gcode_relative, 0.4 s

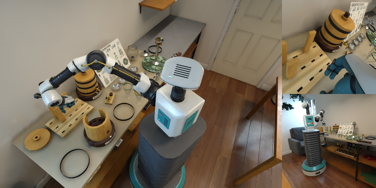R 455 -497 1021, 13 0 -99, -75 -65 -10, 34, tips 15 22 124, 23 71 125, 6 71 125, -10 40 66, -22 39 60. Base. Camera 491 276 1857, -44 -51 -74, -78 63 3

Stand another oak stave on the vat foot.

G91 G1 X19.1 Y-29.3 Z-3.3 A-1.1 B-1.2 C23.5 S33.4
